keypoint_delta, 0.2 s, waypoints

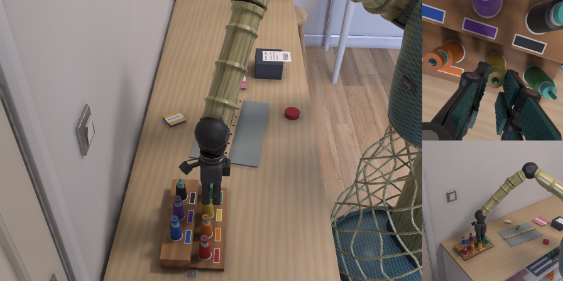R 3 980 869, -1 100 0, 6 0 100, 19. Base. Camera 1080, 0 67 75, 100 0 0

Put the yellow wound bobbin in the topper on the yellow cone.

R500501501499500489500501507 B500500500
